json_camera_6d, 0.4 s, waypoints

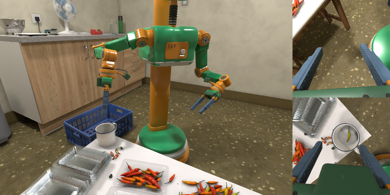R -177 52 687, -11 99 11, -19 -13 97, 80. L 276 67 867, -71 70 -8, -22 -11 97, 80. Camera 479, 1 -92 -39
{"right": {"position": [-0.177, 0.052, 0.687], "rotation": [-0.976, -0.083, -0.201, -0.189, -0.133, 0.973], "gripper": 0.080}, "left": {"position": [0.276, 0.067, 0.867], "rotation": [-0.665, -0.710, -0.230, -0.217, -0.110, 0.970], "gripper": 0.080}}

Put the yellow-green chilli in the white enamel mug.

{"right": {"position": [-0.177, 0.038, 0.686], "rotation": [-0.971, -0.135, -0.197, -0.183, -0.112, 0.977], "gripper": 0.080}, "left": {"position": [0.277, 0.067, 0.868], "rotation": [-0.665, -0.711, -0.229, -0.218, -0.109, 0.970], "gripper": 0.080}}
